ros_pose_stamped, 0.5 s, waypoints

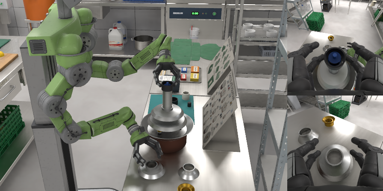R 399 -251 77, 47 -74 -49, -84 -54 0, 80, tips 18 -48 147, 18 48 147, -18 48 147, -18 -48 147. L 489 -32 364, 1 -87 -50, -100 -2 1, 80, tips 19 48 147, 18 -48 147, -18 -34 146, -18 34 147. Base. Camera 365 -1576 1149, 0 87 -48, 100 -2 -3
right_pose: {position: {x: 0.3985, y: -0.2512, z: 0.0770}, orientation: {x: 0.755, y: -0.416, z: 0.444, w: 0.243}}
right_gripper: {position: 0.0800}
right_thumb: {thumb_x: 0.0185, thumb_y: -0.0480, thumb_z: 0.1466}
right_index: {index_x: 0.0184, index_y: 0.0481, index_z: 0.1466}
right_middle: {middle_x: -0.0184, middle_y: 0.0480, middle_z: 0.1468}
right_ring: {ring_x: -0.0184, ring_y: -0.0482, ring_z: 0.1467}
left_pose: {position: {x: 0.4894, y: -0.0317, z: 0.3643}, orientation: {x: 0.619, y: -0.606, z: 0.354, w: 0.352}}
left_gripper: {position: 0.0799}
left_thumb: {thumb_x: 0.0185, thumb_y: 0.0482, thumb_z: 0.1467}
left_index: {index_x: 0.0184, index_y: -0.0477, index_z: 0.1470}
left_middle: {middle_x: -0.0184, middle_y: -0.0342, middle_z: 0.1464}
left_ring: {ring_x: -0.0184, ring_y: 0.0336, ring_z: 0.1466}
base: {forward: 0.0000, left: 0.0000, turn_left: 0.000}

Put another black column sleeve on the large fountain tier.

right_pose: {position: {x: 0.4004, y: -0.2471, z: 0.0486}, orientation: {x: 0.755, y: -0.416, z: 0.445, w: 0.243}}
right_gripper: {position: 0.0666}
right_thumb: {thumb_x: 0.0184, thumb_y: -0.0435, thumb_z: 0.1466}
right_index: {index_x: 0.0184, index_y: 0.0421, index_z: 0.1466}
right_middle: {middle_x: -0.0184, middle_y: 0.0425, middle_z: 0.1468}
right_ring: {ring_x: -0.0184, ring_y: -0.0422, ring_z: 0.1467}
left_pose: {position: {x: 0.4900, y: -0.0323, z: 0.3053}, orientation: {x: 0.620, y: -0.606, z: 0.354, w: 0.352}}
left_gripper: {position: 0.0798}
left_thumb: {thumb_x: 0.0185, thumb_y: 0.0480, thumb_z: 0.1467}
left_middle: {middle_x: -0.0184, middle_y: -0.0171, middle_z: 0.1424}
left_ring: {ring_x: -0.0184, ring_y: 0.0161, ring_z: 0.1426}
